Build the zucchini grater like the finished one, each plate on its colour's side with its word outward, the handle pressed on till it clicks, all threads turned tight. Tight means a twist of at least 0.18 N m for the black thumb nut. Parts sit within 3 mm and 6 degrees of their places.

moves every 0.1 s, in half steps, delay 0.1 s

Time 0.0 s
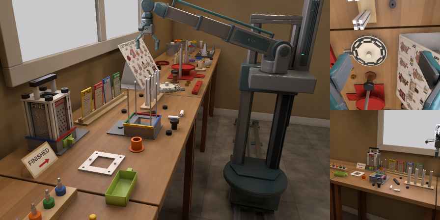C522 R477561627500600500403500525096e501511629

hold
R500494500
R500480500e500480500
R500462500e500462500
R500444500e499446499
R500438500e500438500
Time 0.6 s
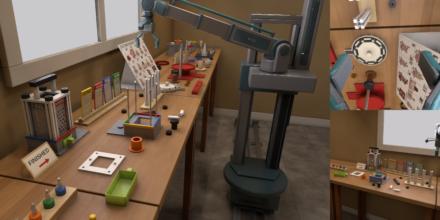C522 R477558627500600500403500525096e501508629

R500440500e500440500
R500450500e500448500
R500468500
R500484500
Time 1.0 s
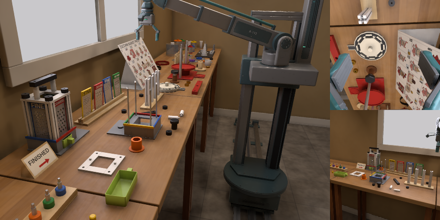C522 R477548627500600500403500525096e501498629

hold
hold
hold
hold
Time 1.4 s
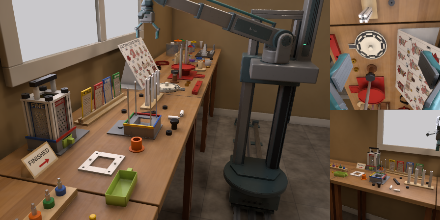C522 R477546627500600500403500525096e501496629

R500500500
B504500500
B515500500
B531500500
B545500500
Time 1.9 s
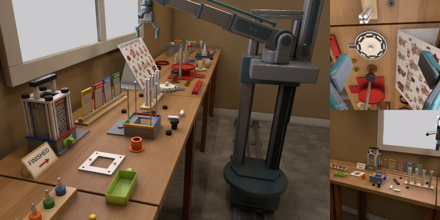C522 R477545625500600500403500525096e501496627

B555500500
B560500500
B560500500
B556500501
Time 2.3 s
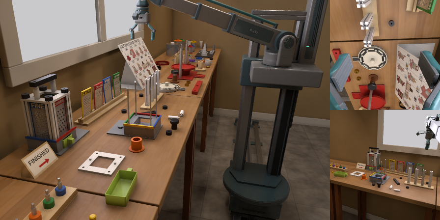C522 R472546604500600500403500525096e495496606

B547500501
B534500500
B518500500
hold
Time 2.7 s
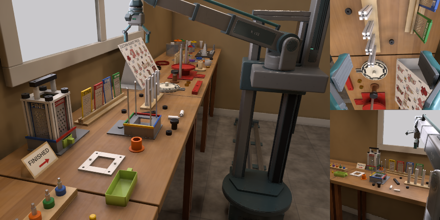C522 R467546583500600500403500525096e490496586

hold
hold
hold
hold
